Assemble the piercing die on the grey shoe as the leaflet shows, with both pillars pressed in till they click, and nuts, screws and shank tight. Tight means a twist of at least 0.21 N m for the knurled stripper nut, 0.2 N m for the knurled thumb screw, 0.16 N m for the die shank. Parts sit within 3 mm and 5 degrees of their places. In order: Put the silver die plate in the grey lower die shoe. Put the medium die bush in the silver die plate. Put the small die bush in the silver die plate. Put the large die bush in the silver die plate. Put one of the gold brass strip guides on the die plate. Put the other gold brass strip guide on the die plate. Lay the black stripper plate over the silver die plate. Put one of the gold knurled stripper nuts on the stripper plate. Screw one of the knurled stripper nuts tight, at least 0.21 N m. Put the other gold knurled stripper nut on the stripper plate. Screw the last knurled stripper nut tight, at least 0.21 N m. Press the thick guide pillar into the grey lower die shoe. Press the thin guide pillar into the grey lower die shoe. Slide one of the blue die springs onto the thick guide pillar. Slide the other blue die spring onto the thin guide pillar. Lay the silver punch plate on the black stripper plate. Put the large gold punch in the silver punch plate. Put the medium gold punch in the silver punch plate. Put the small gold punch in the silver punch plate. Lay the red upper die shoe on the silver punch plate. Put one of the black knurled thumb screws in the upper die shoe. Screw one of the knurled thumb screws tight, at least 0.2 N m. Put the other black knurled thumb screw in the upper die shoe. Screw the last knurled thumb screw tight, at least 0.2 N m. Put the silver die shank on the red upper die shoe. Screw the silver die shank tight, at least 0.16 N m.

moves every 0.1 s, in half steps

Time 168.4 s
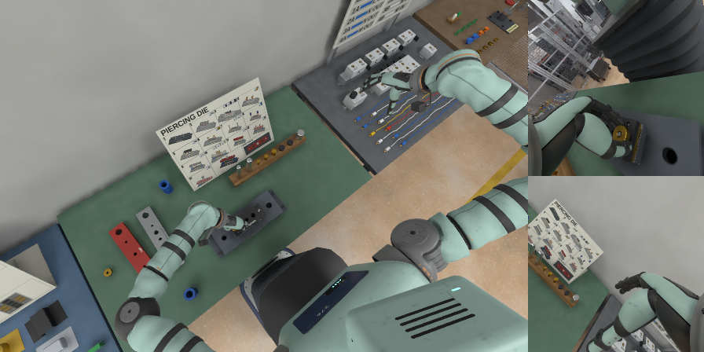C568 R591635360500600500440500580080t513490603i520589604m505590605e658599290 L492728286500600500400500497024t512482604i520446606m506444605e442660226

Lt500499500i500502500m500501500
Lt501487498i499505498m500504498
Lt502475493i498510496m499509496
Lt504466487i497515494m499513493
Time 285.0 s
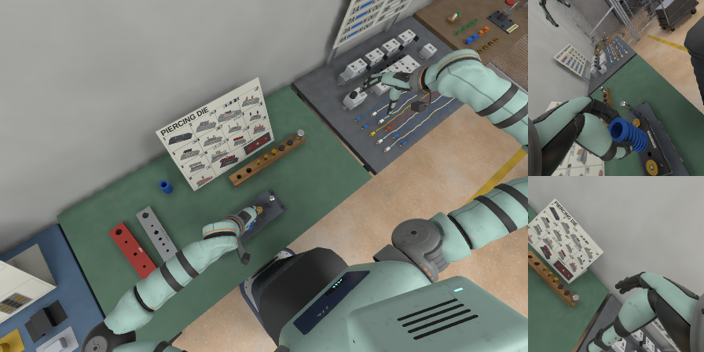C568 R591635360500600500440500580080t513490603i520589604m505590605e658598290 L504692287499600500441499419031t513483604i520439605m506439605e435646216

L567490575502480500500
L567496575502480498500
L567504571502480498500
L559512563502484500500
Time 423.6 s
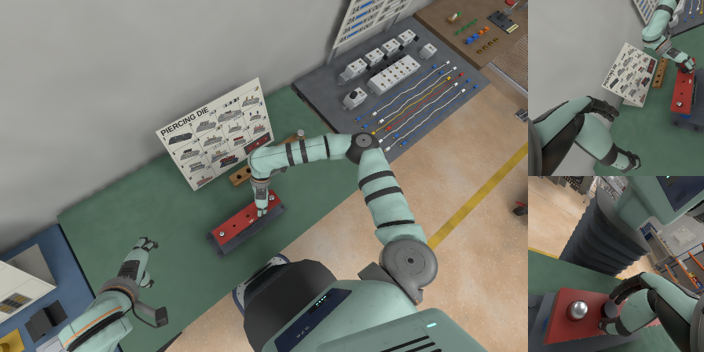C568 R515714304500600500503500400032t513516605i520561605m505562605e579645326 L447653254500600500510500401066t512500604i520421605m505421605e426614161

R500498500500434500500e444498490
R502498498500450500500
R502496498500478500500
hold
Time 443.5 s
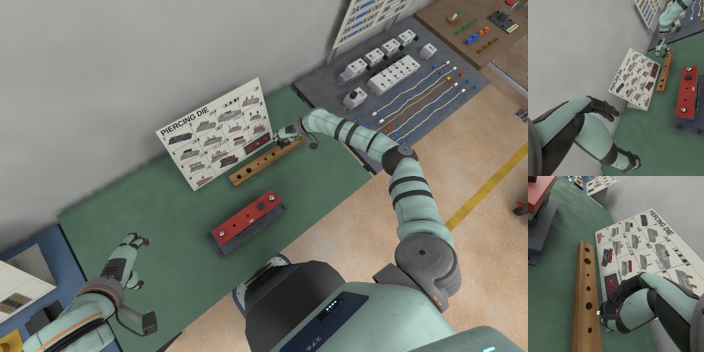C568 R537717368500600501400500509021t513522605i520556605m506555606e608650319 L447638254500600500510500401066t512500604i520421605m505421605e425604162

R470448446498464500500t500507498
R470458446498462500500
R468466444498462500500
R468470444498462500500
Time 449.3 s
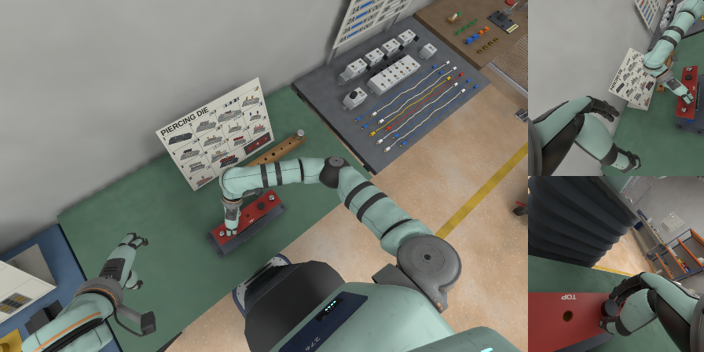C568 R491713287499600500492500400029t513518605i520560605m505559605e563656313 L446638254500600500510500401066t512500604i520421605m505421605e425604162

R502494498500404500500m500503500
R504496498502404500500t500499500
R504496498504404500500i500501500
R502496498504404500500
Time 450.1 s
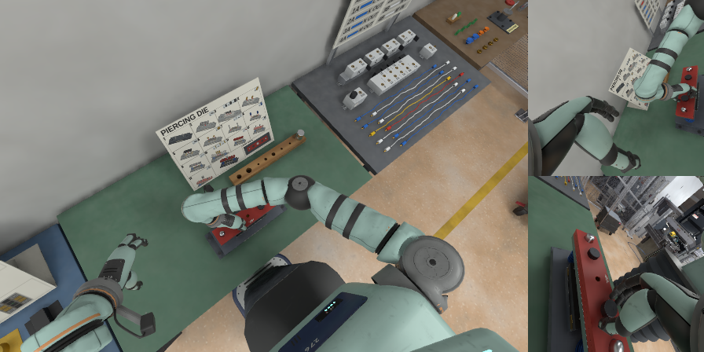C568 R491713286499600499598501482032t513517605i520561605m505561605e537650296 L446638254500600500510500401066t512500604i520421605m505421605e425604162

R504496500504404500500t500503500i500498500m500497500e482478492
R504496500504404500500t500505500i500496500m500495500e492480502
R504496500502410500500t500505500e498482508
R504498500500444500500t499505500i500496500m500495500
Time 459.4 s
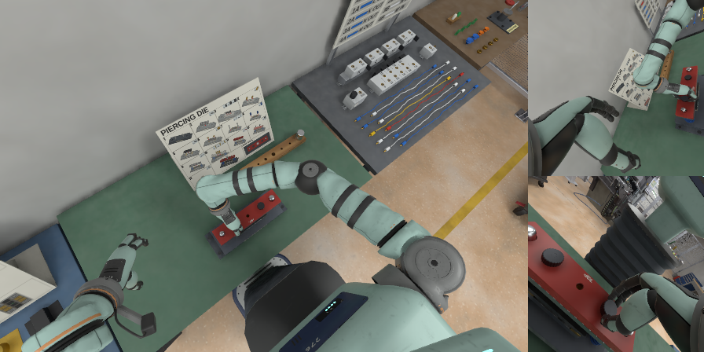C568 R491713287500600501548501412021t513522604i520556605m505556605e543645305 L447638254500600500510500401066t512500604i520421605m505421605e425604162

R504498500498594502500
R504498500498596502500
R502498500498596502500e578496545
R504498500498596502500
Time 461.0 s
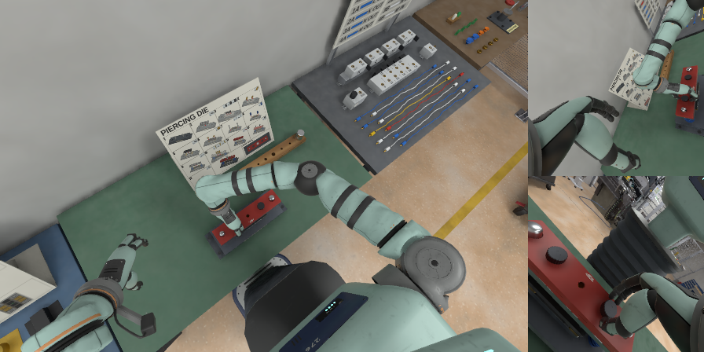C568 R491713286499600499568500426031t513518604i521561606m505561605e543645304 L447638254500600500510500401066t512500604i520421605m505421605e425604162

R502498500504402500500i499501500
R504496500506402500500e458490462
R504496500504402500500
R504496500504402498500
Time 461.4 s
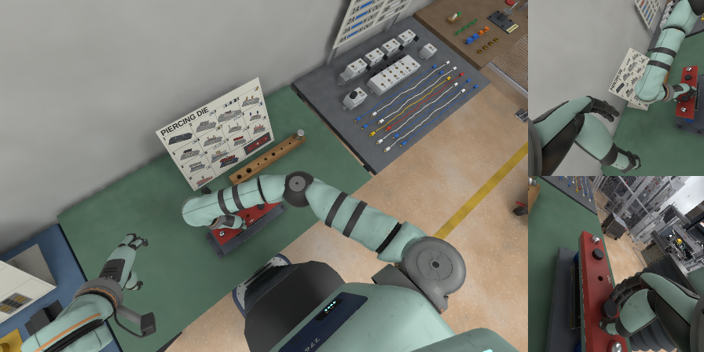C568 R491713287499600499600501490031t513517604i520562606m505561605e535644296 L447638254500600500510500401066t512500604i520421605m505421605e425604162

R504498500504402500500t500504501i500494500m500495500
R504498500504402500500
R502496500502426500500t500504500i500494500m500495500
R502496500502466500500t500505500i500494500m500495500
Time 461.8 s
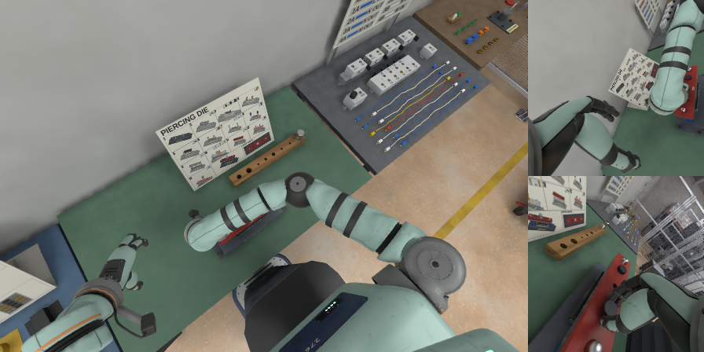C568 R491713286499600500587501549023t513521605i520557606m505557605e535645297 L447638254500600500510500401066t512500604i520421605m505421605e425604162

R502498500502492500500t500505500i500499500m501500500
R502498500t500502499i500498499m500499499
Rt500506498i500496498m500498498
R502498500500522500500m500497499
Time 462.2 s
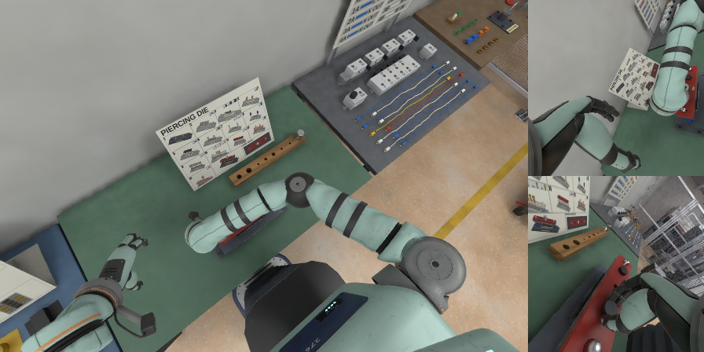C568 R491713286500600501588500548021t513522604i520556605m505556605e535645296 L447638254500600500510500401066t512500604i520421605m505421605e425604162

R504498500500560500500m500496499
R504496500500588502500
R502496500498596502500t502506499
R502496500498596502500
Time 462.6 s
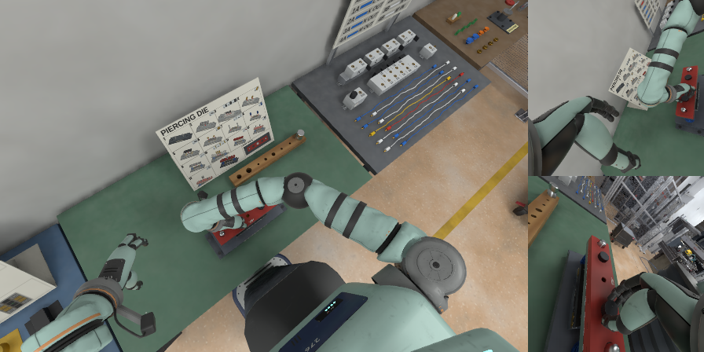C568 R491713287499600500599501485020t512523604i521555605m505556605e534644296 L447638254500600500510500401066t512500604i520421605m505421605e425604162

R502496500500596500500
R502496500500596500500
R502496500498596502500
R504496500498596502500
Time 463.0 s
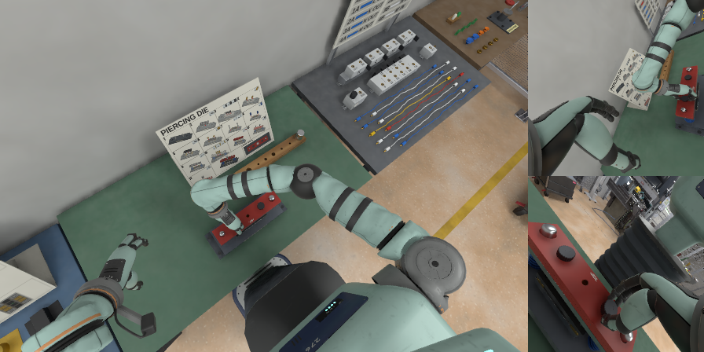C568 R491713287500600501564501423020t513523604i521556605m505556605e540644302 L447638254500600500510500401066t512500604i520421605m505421605e425604162

R504496500498596502500e562502553
R502496500498596502500
R504498500498596502500
R504496500498596502500e578500545
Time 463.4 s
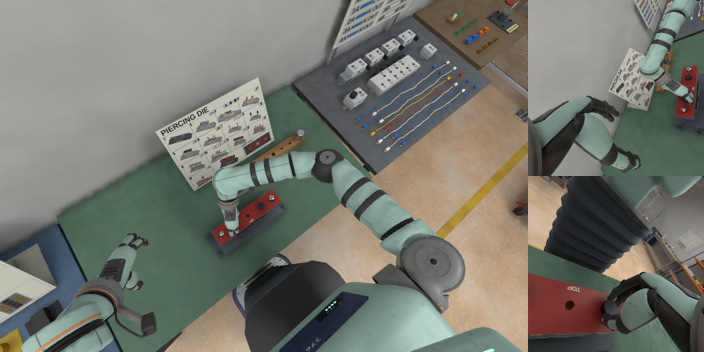C568 R491714287500600501496501400020t513523604i521556605m505556605e555645313 L447638254500600500510500401066t512500604i520421605m505421605e425604162

R502496500500596502500
R502498500500596502500t501503500i499497500m500498500
R504498500498596502500t499500500i500499500m500501500e552464528
R504496500498552502500t500499500i500501500
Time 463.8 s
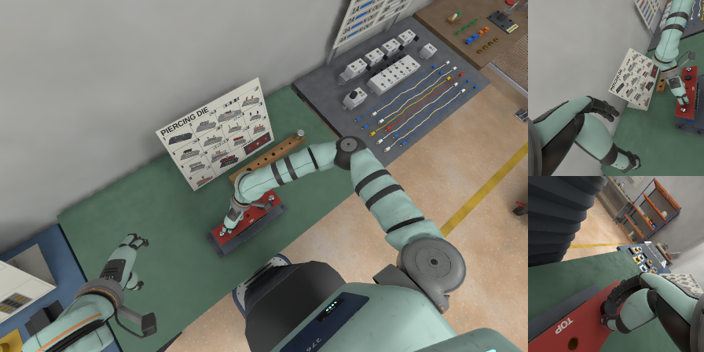C568 R491713287500600501433501425022t513522605i521557606m505557605e568640320 L447638254500600500510500401066t512500604i520421605m505421605e425604162

R502496498500474502500t500498500i500502500m500502500
R502498498500422502500t500498500i500502500m500502500
R502498498498404500500t500497500i500503500m500503500
R502498498500402500500t500497500i500503500m500503500
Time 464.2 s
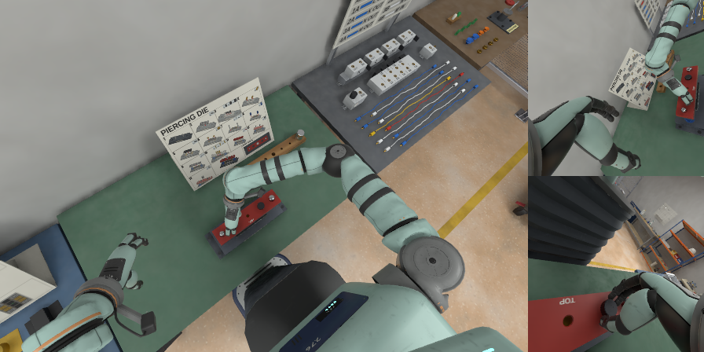C568 R491714287500600500483500402027t513520605i521560606m505559605e562645317 L447638254500600500510500401066t512500604i520421605m505421605e425604162

R502496498502402500500e420500457
R504496496502402500500t500498500
R504496498502402500500i499501500m500501500
R504496498502402500500
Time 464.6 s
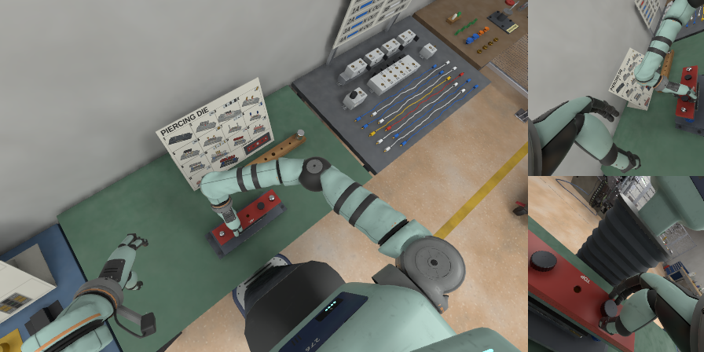C568 R491713287499600499553500415031t513517605i521561606m505561605e546645307 L447638254500600500510500401066t512500604i520421605m505421605e425604162

R502498500504402498500
R502498500504402498500e444490448
R504496500504402500500
R504496500504402500500
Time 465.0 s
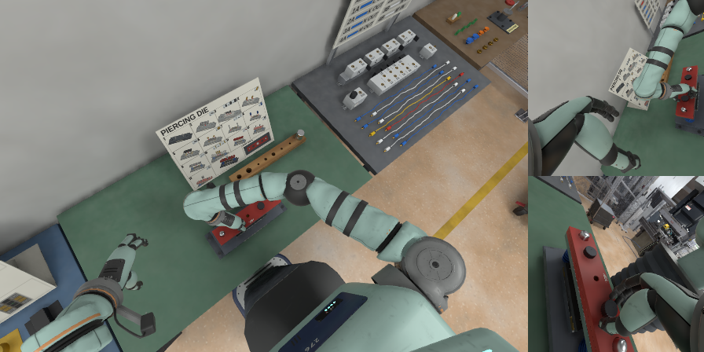C568 R491713287499600499596501473031t513517605i520562606m505562605e536644297 L446638254500600500510500401066t512500604i520421605m505421605e425604162

R504496500504404500500
R504496500502404500500t500505500i500494500m500495500
R504498500502402500500
R502498498502424500500t500505500i500494500m500495500
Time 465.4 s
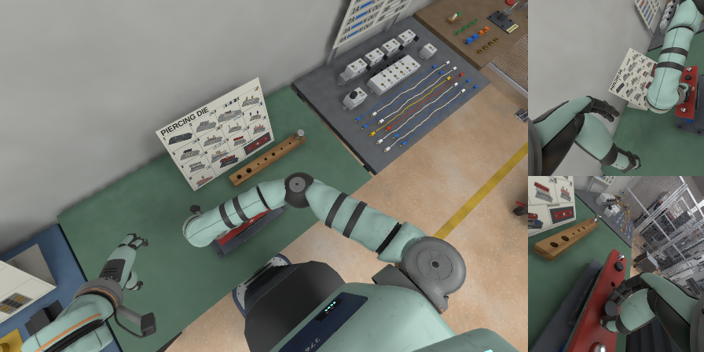C568 R491713287499600500590501543024t513521605i520557606m505558605e535645296 L447638254500600500510500401066t512500604i520421605m505421605e425604162

R502496498502466500500t500505500i500494500m500495500
R502496500502492500500t500501500i500498500m500499500
Rt500504499i499496499m500497499
R502498500t500506498m500497498
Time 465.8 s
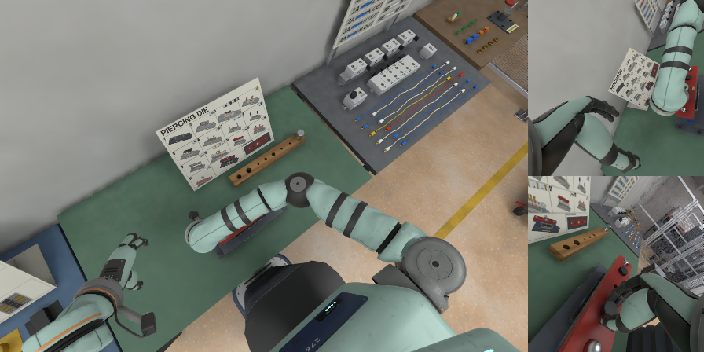C568 R491713287500600501586500550021t513522605i520555606m505557606e535645296 L447638254500600500510500401066t512500604i520421605m505421605e425604162

R502498500500522500500t500508498i499495498m500495498
R504498500500562500500
R504498500500588502500t501507499
R502496498500594502500
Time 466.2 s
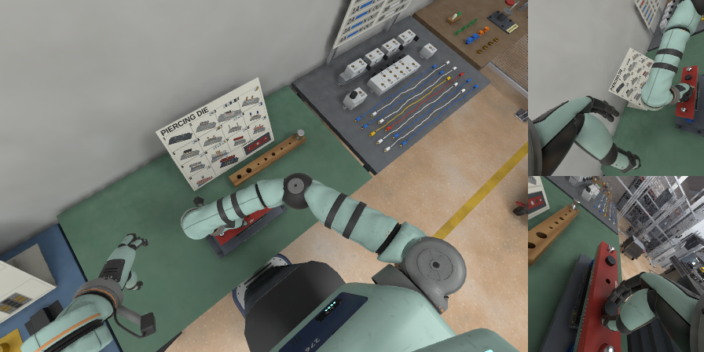C568 R491714287499600501600501504020t512522604i520555605m505556605e534644295 L446638254500600500510500401066t512500604i520421605m505421605e425604162

R502496498498596502500
R502496500498596502500
R502496500498596500500
R502498498498596500500
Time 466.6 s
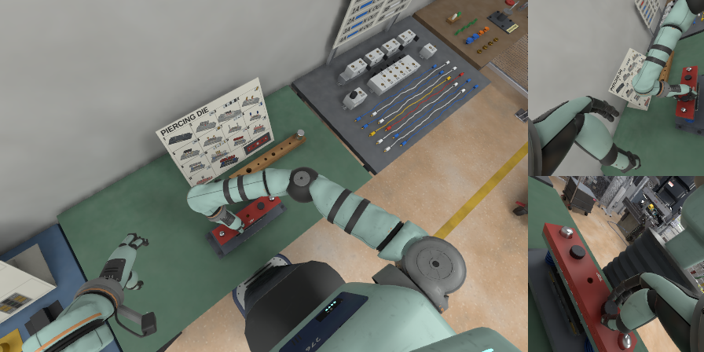C568 R491714287500600501577501436020t513523605i520555605m505556605e537644299 L447638254500600500510500401066t512500604i520421605m505421605e425604162

R502498500500596502500e552502548
R502496500500596502500
R502496500498596502500
R502498500498596502500e576502549
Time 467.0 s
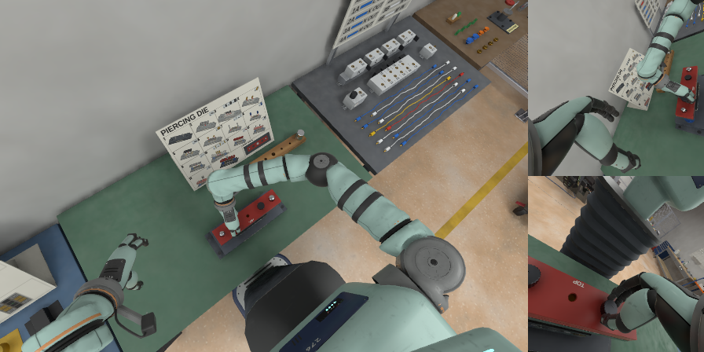C568 R491714287500600501514501401020t513523605i521556605m505556605e551645310 L447638254500600500510500401066t512500604i520421605m505421605e425604162

R504498500498596502500
R504498500498596502500
R502498500498596502500t500503500i500497500m500498500e564482533
R502498500500596502500t501500500i500501500m500500501
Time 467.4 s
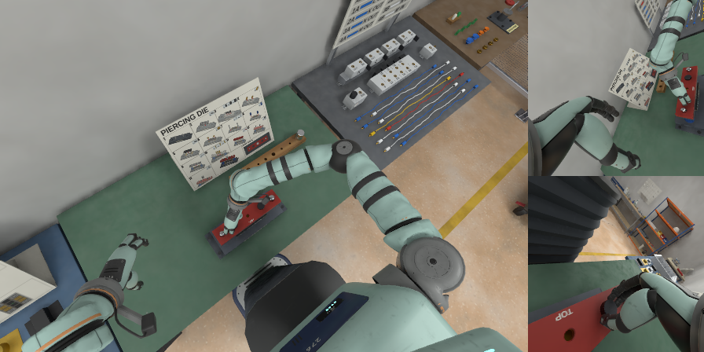C568 R491714287501600501444501417021t513522605i521556606m505556606e566642319 L447638254500600500510500401066t512500604i520421605m505421605e425604162

R502496500500552502500t500499500m500501500
R504498498498472502500t500498500i499502500m500502500
R504498498500420500500t500498500i500502500m500503499
R502498498500406500500t500497500i500502500m500503500
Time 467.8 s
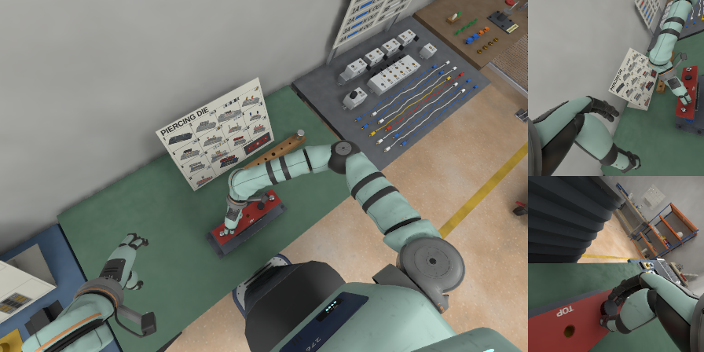C568 R491714287500600501465501406026t513520605i521559606m505559605e565643319 L447638254500600500510500401066t512500604i520421605m505421605e425604162

R502498498500402500500t500496500i500504500m500504500e426512463
R502496498500402500500m500503500
R502496498502402500500
R504496498502402500500
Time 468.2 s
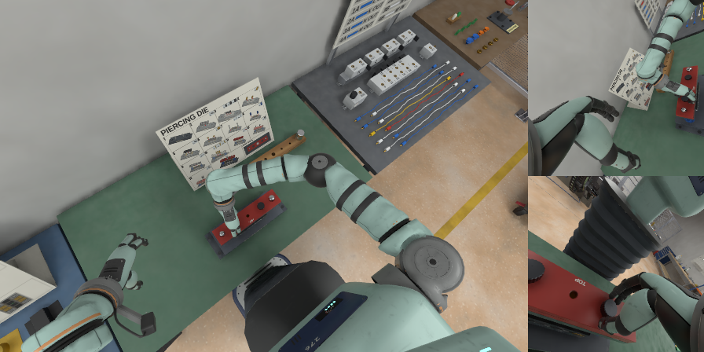C568 R491714287499600499537500407032t513517605i520562606m505562605e550645310 L447638254500600500510500401066t512500604i520421605m505421605e425604162

R504496498504402500500e428490445
R504498500504404500500
R502498500504402498500
R504498500504402498500
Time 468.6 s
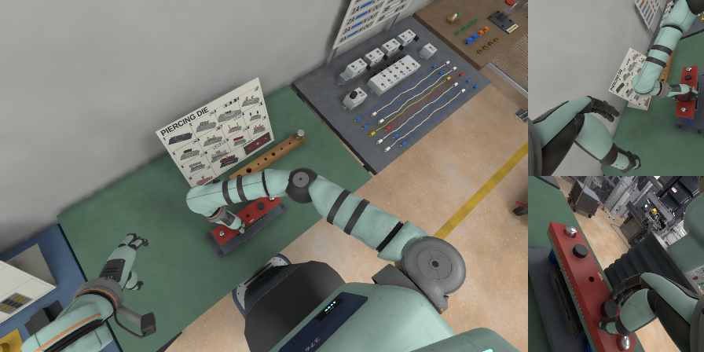C568 R491714286499600499590500456032t513517605i520562606m505562605e537644299 L447638254500600500510500401066t512500604i520421605m505421605e425604162

R504496500504402500500
R504496500504402500500
R504496500504402500500t500507500i500493500m500495500e492498492
R504498500502404500500
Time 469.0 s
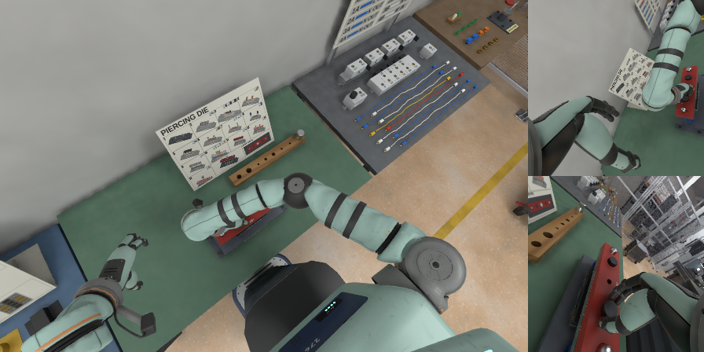C568 R491713287499600500596501528027t513519605i521559606m505560605e534644296 L447638254500600500510500401066t512500604i520421605m505421605e425604162

R502498500502426500500t500507500i500493500m500495500
R502498500502466500500t499501500i499493500m500494500
Rt499502499i499497499m500499499
Rt499506498i499496499m500498499
R502496498t500509498m500498499
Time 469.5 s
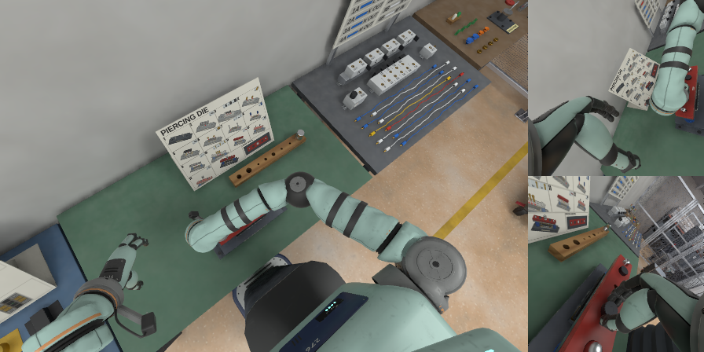C568 R491714287500600500587500550022t513521605i520555606m505557605e535645296 L447638254500600500510500401066t512500604i520421605m505421605e425604162

R502496498500522500500
R504498498500560502500i500496499
R504498498500586502500
R504496498498594500500m500496499
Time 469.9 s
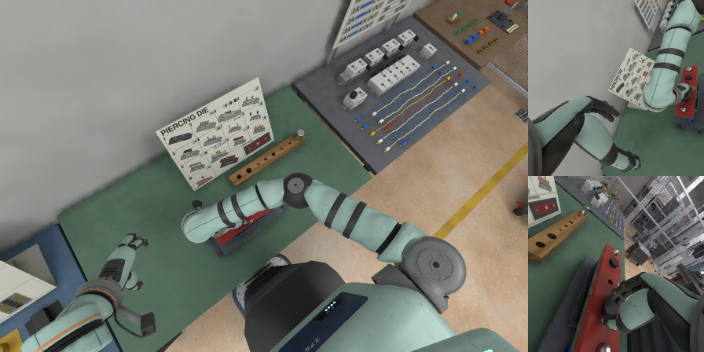C568 R491714287499600501599501513020t513523605i521555606m506557606e534644295 L446638254500600500510500401066t512500604i520421605m505421605e425604162

R502496500498596500500
R502496500500596502500
R504496498500596502500
R504496498498596502500
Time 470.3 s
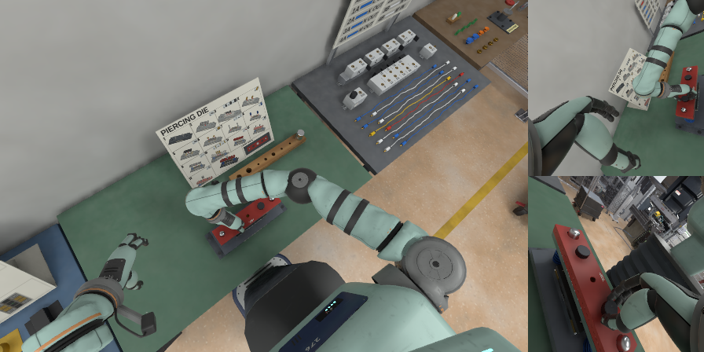C568 R491714287499600501582501443020t513523605i521555606m506557606e538644300 L447638254500600500510500401066t512500604i520421605m505421605e425604162

R502498500498594500500t501505499m499497499
R502496500498594500500e564518547
R502496500498596502500t501505499
R502498500500596502500
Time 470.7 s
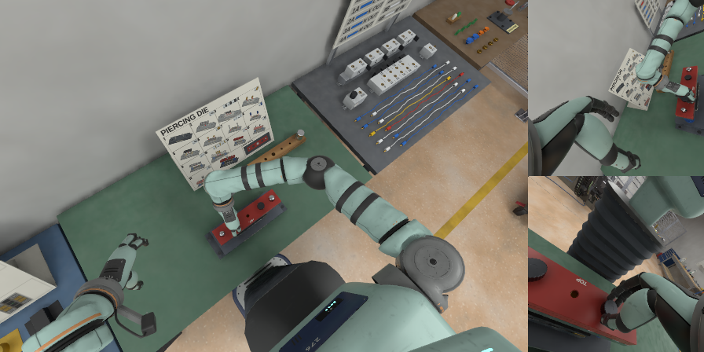C568 R491714287500600501523501403020t513523605i521555606m505556606e551647310 L447638254500600500510500401066t512500604i520421605m505421605e425604162

R502496500500594502500t501506499
R502498500498596502500i498495499
R502498500498596502500t500503499i499497499m500499499e570486533
R502498500500596502500t499500500i501500500m500501500
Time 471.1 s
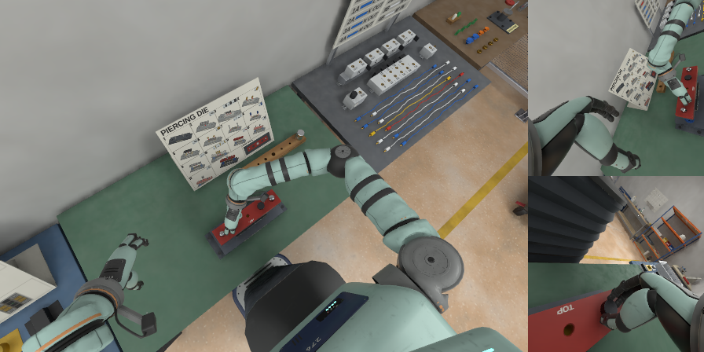C568 R491714287500600501452501412020t514522605i521556606m505556605e568646319 L447638254500600500510500401066t512500604i520421605m505421605e425604162

R502498500500550502500t500499500i500501500
R502496498498472502500t500498500i500502500m500502500
R502498498500422500500t501498500i499502500m500503500
R502498500500406500500t500497500i500503500m500503500
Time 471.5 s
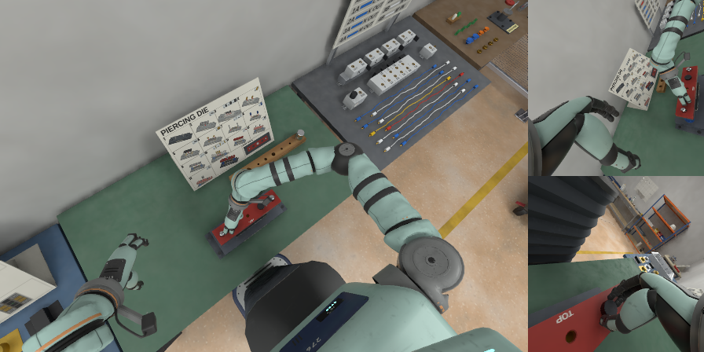C568 R491714287500600501456500410025t513521605i521558606m505558605e567646318 L447638254500600500510500401066t512500604i520421605m505421605e425604162

R502498498500402500500t500496500i500505500m500504500
R502496496502400500500i499504499
R502496498502400500500t499498500i499502499e412488451
R502496498502402500500m501500500
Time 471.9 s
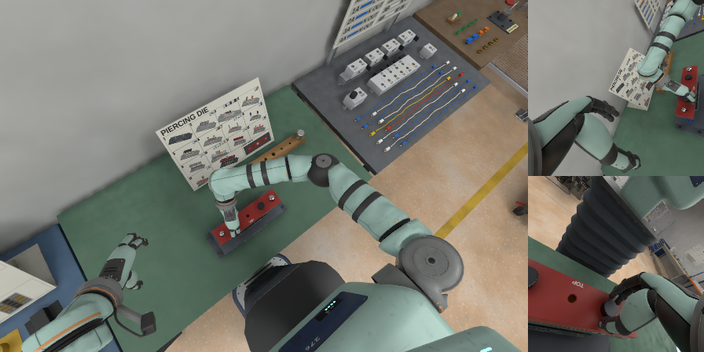C568 R491714287499600500528500404032t513517605i520562605m505562605e551647310 L447638254500600500510500401066t512500604i520421605m505421605e425604162

R504496498502404498500
R504498500504402498500
R502498500504402500500
R502496500504402500500
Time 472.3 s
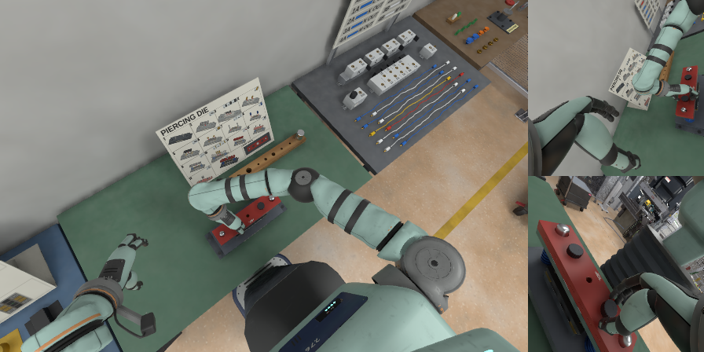C568 R491714286499600499585501447032t513517605i520562605m506562605e538646299 L446638254500600500510500401066t512500604i520421605m505421605e425604162

R504496500504402500500
R504498500504402498500
R504496500502402498500t500507499i500495500m500495500
R504496500502402500500e502502504
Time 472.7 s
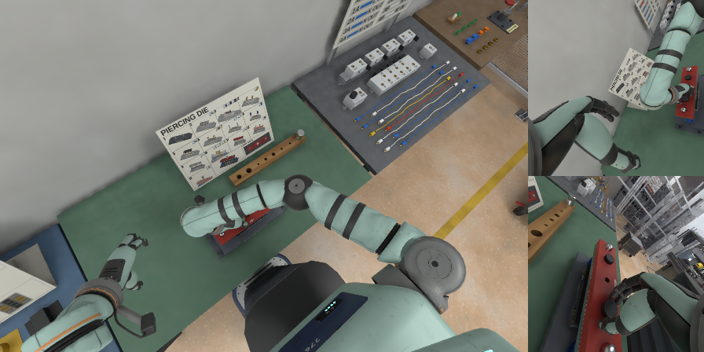C568 R491714286500600500598501518030t513518605i520561605m506561605e535646295 L447638254500600500510500401066t512500604i520421605m505421605e425604162

R502498500502424500500t500506500m500495500
R502498500502464500500t500501500i500495500m500495500
Rt500499500i500495500m500499500
hold
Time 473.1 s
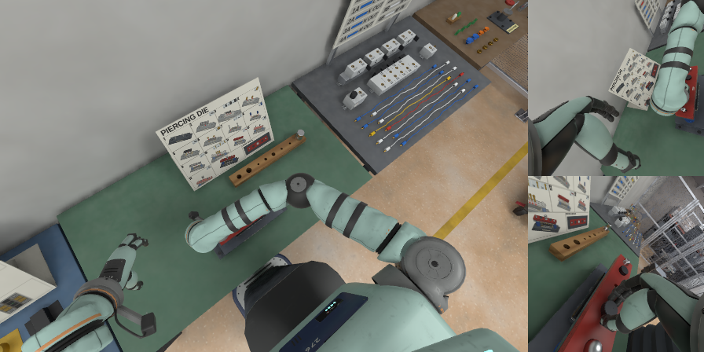C568 R491714287499600500586500550022t513521605i520556605m506557606e536647297 L447638254500600500510500401066t512500604i520421605m505421605e425604162

Rt500505499i499500500m500497499
R502498498500522500500t500507499
R502498498500560500500t500506499
R502496500500588500500i500499499
